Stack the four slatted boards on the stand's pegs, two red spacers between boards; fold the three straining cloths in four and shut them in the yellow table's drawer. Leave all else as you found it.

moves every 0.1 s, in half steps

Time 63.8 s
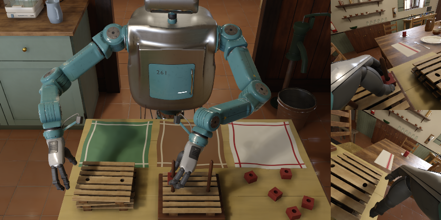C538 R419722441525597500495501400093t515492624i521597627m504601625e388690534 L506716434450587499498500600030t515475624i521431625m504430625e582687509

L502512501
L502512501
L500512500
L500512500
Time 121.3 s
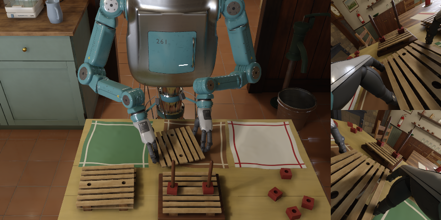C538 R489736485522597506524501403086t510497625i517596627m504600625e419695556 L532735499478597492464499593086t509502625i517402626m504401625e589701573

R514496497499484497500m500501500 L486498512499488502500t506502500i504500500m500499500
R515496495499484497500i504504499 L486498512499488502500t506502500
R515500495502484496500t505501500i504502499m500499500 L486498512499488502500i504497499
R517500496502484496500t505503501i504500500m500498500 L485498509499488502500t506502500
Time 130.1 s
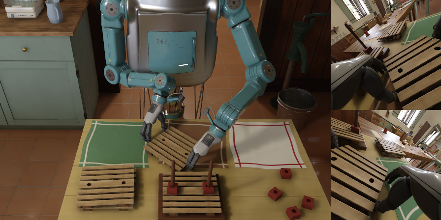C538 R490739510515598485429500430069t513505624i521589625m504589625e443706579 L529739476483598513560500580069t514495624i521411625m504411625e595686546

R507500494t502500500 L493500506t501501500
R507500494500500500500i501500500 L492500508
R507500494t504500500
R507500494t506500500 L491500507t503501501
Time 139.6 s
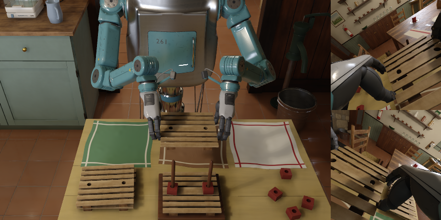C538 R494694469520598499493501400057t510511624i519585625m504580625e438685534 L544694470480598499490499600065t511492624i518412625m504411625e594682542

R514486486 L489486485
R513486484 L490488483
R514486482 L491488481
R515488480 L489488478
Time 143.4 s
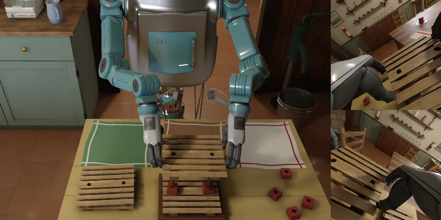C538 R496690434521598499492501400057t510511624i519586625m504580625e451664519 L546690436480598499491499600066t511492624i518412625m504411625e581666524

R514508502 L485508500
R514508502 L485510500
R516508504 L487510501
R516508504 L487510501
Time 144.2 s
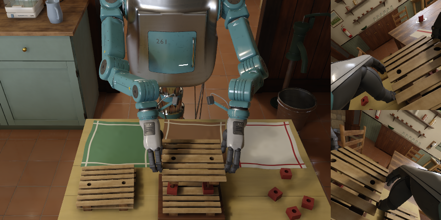C538 R496695434522598499492501400057t510511624i519586625m504580625e451666520 L546695435481598499491499600066t511492624i518412625m504411625e581668525

R516508504t505494501i502502501m500509500 L486510503
R514508503 L485510500
R514508503t505502500i502495500m500498500 L485510500
R514508502 L484510502
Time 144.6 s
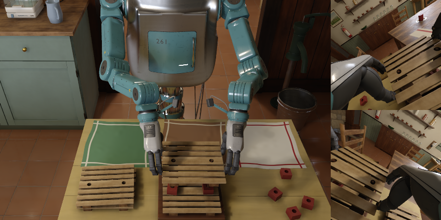C538 R497698434522598499492501400063t509509624i518587625m504586625e451667520 L546697435481598499491499600066t511492624i518412625m504411625e580669525

R514510502 L486510503
R516510504 L485510500
R516510504 L485510500
R514508503 L484508502
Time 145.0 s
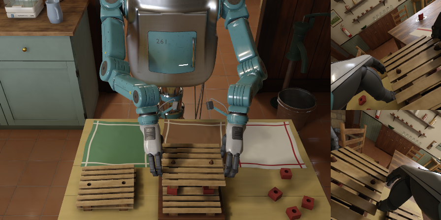C538 R497700434522598499492501400058t509510624i518586625m504580625e451668521 L546700435481598499491499600066t511492624i518412625m504411625e580670526

R514508502 L484508502
R514508502 L485510500
R516508502 L487510501
R516508504 L486510503
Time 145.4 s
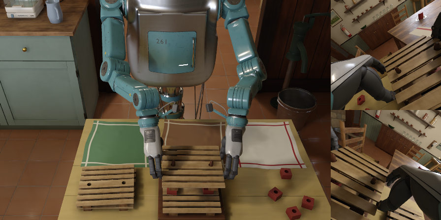C538 R497703434522598499492501400058t509510624i518586625m504580625e451669521 L546702436481598499491499600066t511492624i518412625m504411625e580671526

R516508504 L484510502
R514508502t506499501i503501501m500504500 L485510500
R516510502t506503501i503496501m500500499 L485508500
R516508504 L485508500
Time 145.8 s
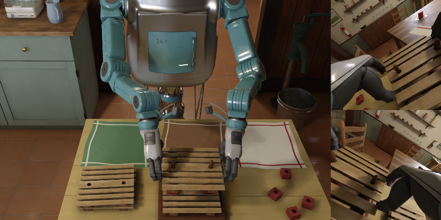C538 R497705434521598499492501400060t509510624i518587625m504582625e451669522 L546705436481598499491499600066t511492624i518412625m504411625e580672527

R516508504 L485508500
R516508502 L484508502
R516510502 L484510502
R516508502 L487510501
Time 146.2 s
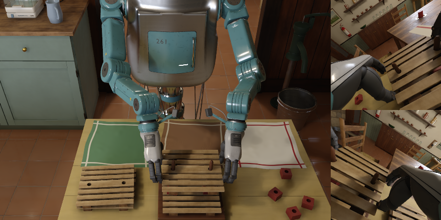C538 R496707434521598499492501400058t509510624i518587625m504580624e452670522 L546707436481598499491499600066t511492624i518412625m504411625e580673527

R516508502 L487510501
R516508502 L485510500
R516508504 L485510500
R516508504 L484508502
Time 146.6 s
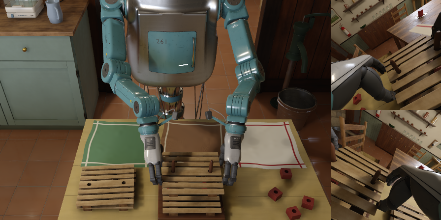C538 R497710434521598499492501400058t509510624i518587625m504580624e452671523 L546709436481598499491499600066t511492624i518412625m504411625e579673528

R514508502 L484508502
R516508502 L485510500
R516506502 L485510500
R516508502 L485508500
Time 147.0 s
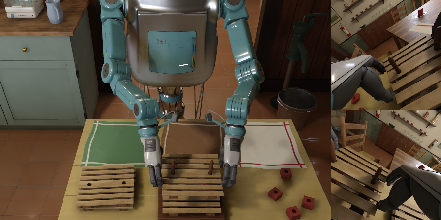C538 R497712434522598499492501400058t509510624i518587625m504580624e452671523 L546712436481598499491499600066t511492624i518412625m504411625e579674528

R516508502 L484508502
R516508502 L484510502
R514508503 L485510500
R514508503 L485510500
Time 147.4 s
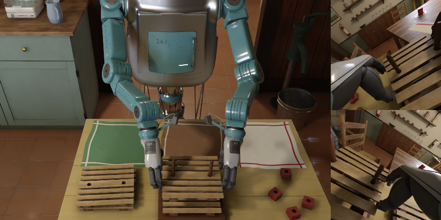C538 R497715434522598499492501400058t509510624i518587625m504580624e452672523 L546715436481598499491499600066t511492624i518412625m504411625e578675528

R514508502 L484508502
R516510502 L484508502
R516508502 L485510500
R516508502 L485510500
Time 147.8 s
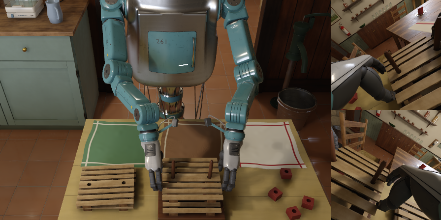C538 R497717434521598499492501400058t509510624i518587625m504580624e453672524 L546717436481598499491499600066t511492624i518412625m504411625e578675529

R514508502 L484510502
R514508502 L484510502
R516506502 L485510500
R516506502 L485508500
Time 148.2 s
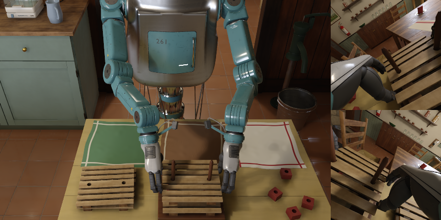C538 R497720434521598499492501400058t509510624i518587625m504580624e453672524 L546719436481598499491499600066t511492624i518411625m504411625e578676529

R516508502 L484508502
R516508502 L484508502
R516508502 L485510500
R516506502 L485510500
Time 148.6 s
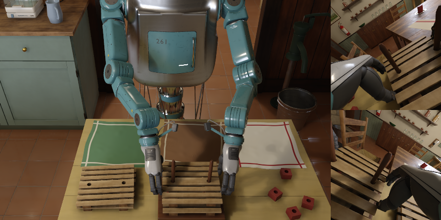C538 R497723434521598499492501400058t509510624i518587625m504580624e454673524 L546722436481598499491499600066t511492624i518411625m504411625e577676529

R516506502 L484508502
R516504502 L484506502
hold
R516504502 L485506500
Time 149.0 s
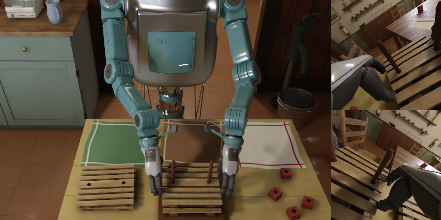C538 R497724434522598499492500400058t509510624i518587625m504580624e454673524 L546723436481598499491499600066t511492624i518411625m504411625e577677529

hold
R500500500500500500500 L500500500500500500500
hold
Rt505495500i502503500m500509501
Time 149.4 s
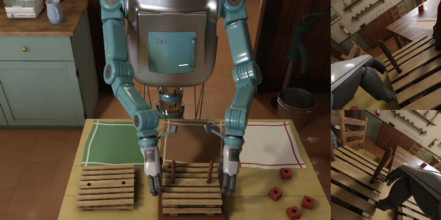C538 R496724434521598498492500400056t512511624i520584626m504580624e454673524 L547723435481598498490500600066t512493624i520412625m504411625e577677530

L496500500t503498500i501506500m500507500
Rt503502500i501497500m500499501
Rm500493500 Lt502502500i501500500m500501500
R504498500t503505500 Lm500495500
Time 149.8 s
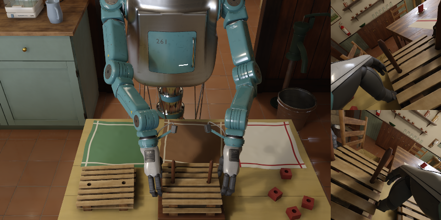C538 R496724434521598499492500400059t512509624i521585626m504583626e454673524 L547723435481598499490500600062t513492624i520413625m504417625e577677530

R503498499t503496501i500503500m500506500 L497500501
R498498499e491496496 L504500502
R491498501t503500500i500498500m500503500e482498497 L511498500
R482492501t503498500i500502500m500502500 L519492501499500502500
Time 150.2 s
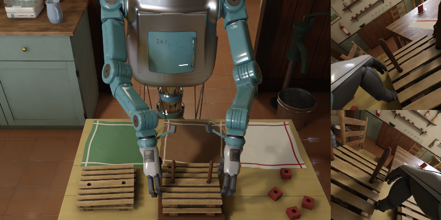C538 R495724434521598499492500400065t513507625i521587626m504587626e452673524 L547723436481598499491500600067t514494624i521412625m504412625e578677530

R475486503t501498500m500502500 L525484502498498504500t501498500i500502500m500502500
R468468504 L535470504499494508500t501495500i500503500m500501500
R461450505 L544452503499492513500t501497500i500502500
R452450506 L546448504499490513500t500497500i500502500m500501500
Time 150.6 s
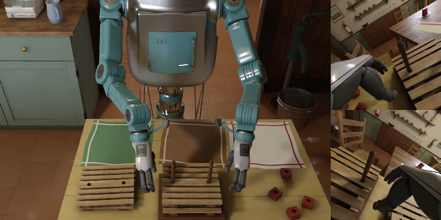C538 R488717435522598498492500400068t515505625i521588626m504589626e445674525 L555716436475597497487500599063t515491624i521414625m504413625e584677532

R448458505 L546458504497490512500t500499500i500502500m500502500
R444464505 L546466504497488512500t500498500m500501500
R439464505 L548468505498486510500t500493500i500504500m500502500
R435466506500498500500 L548470505498486510500t500499500i500502500m500503500
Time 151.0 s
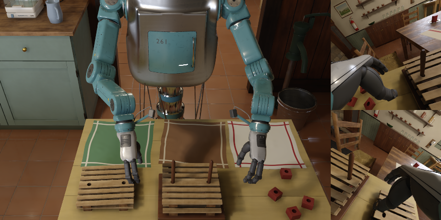C538 R476708436522598498492500400069t515505625i521588626m504589626e435675526 L565708437468594492478500598058t515488624i521417625m504414625e591677534

R431468504500496500500 L546470504498486510500t500496500i500503500m500502500
R425472504 L548472505498484510500t500502500i501500500m500503500
R420472504502498501500 L548474505496482509500t500501500i500501500
R418474505502496501500e445484508 L550478504497480507500m500502500
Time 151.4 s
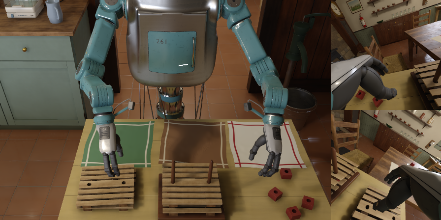C538 R460702437521598499494500400069t515505625i521588626m504589626e424674527 L575702438462591486466500594054t515487624i521419625m504417625e596677537

R414474503500496500500 L550478504497480507500t500500501m500502500
R406478502500496500500 L550482504497478507500
R401482504500496500500 L550484504497476507500t500499500i500501500
R399484504500496500500 L553486502497476507500
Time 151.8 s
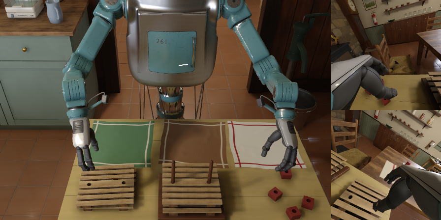C538 R440697438521598499498500400069t515505625i521588626m504589626e413670530 L586697438460589477451500587053t515487625i521419625m504419625e600677540

R401488504502494501500 L550490504497476507500
R417490502 L542496504498480504500
R441494502500498500500 L530498501497486501500
R470498500 L515500500
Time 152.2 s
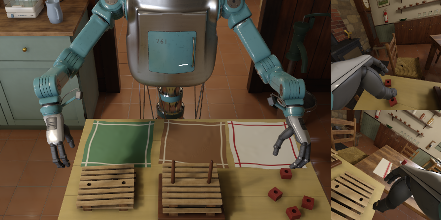C538 R422695439521598501501501400069t515505625i521588626m504589626e406667532 L595696438460587470439500579052t515487624i521420625m504419625e602678542

R489500500 L504500500500498500500
hold
L500500500
hold
R500506500e498506499 L500508500e502506501
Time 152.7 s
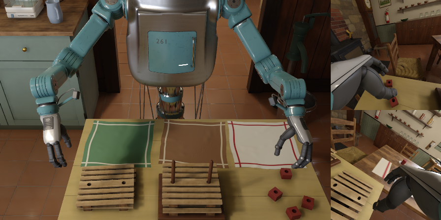C538 R420695439521598501501500400069t515505625i521588626m504589626e405666532 L596696438461587469438500579052t515487624i521420625m504419625e602677542

R500520500e501522498 L500522500e497522497
R500536500e502540496 L501536498e493542495
R501548498e502552496 L499546497e491552496
R501554498e501554498 L498552499502500501500e491556496
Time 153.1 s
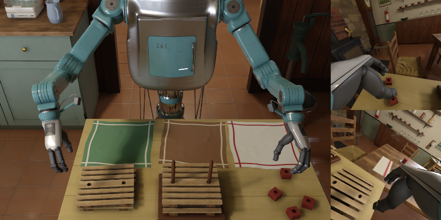C538 R420702439521598501501501400069t515505625i521588626m504589626e405674532 L596703438461587469438500579052t515487624i521420625m504419625e601685542

R500550500e499552497 L500550500e493554497
R499544502502500501500e497548497 L500544500e497552497
R500538500e495548496 L500540500e499550497
R500538500e495548496 L500538500e500550496
